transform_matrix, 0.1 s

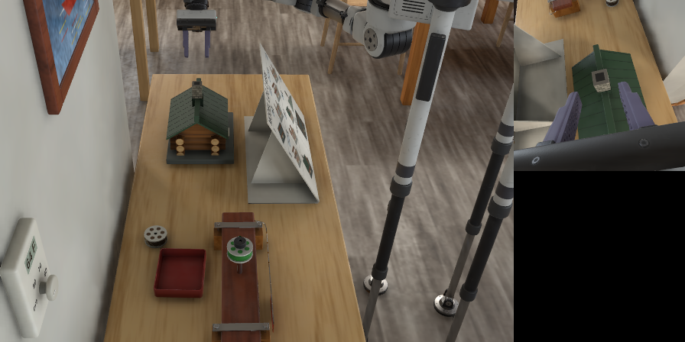R 753 106 264, -26 67 -70, 93 36 0, 47. Base. Camera 119 1547 1094, 23 -75 -63, -95 -31 3
matrix: -0.247 0.935 -0.255 0.753 0.654 0.355 0.668 0.106 0.715 -0.002 -0.699 0.264; gripper: 0.047
base: 0.000 0.000 0.000

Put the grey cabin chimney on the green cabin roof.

matrix: -0.247 0.934 -0.258 0.758 0.655 0.357 0.666 0.094 0.714 -0.004 -0.700 0.300
